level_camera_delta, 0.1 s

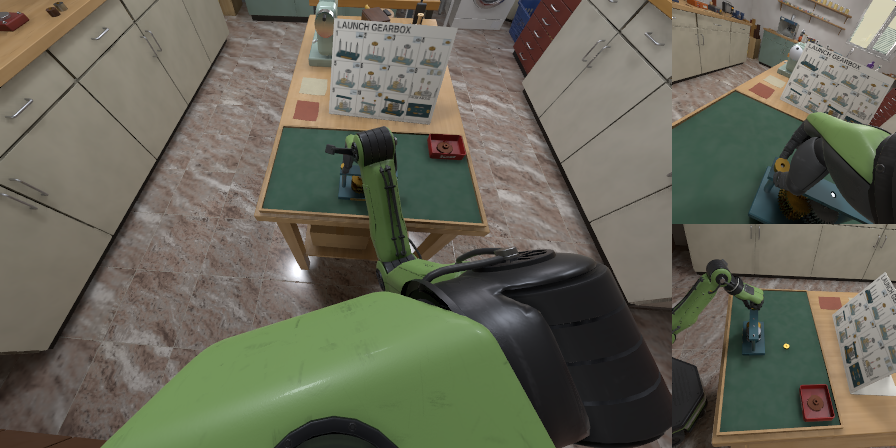R 27 514 451, -22 97 4, 9 -2 100, 8, tips 14 31 124, 16 64 125, 6 43 67, -10 41 59. Base. Camera 639, 0 89 45, 100 0 0

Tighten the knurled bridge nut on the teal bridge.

R501500499500543536492t503513496i501486495m500500497r500501497 B500500500
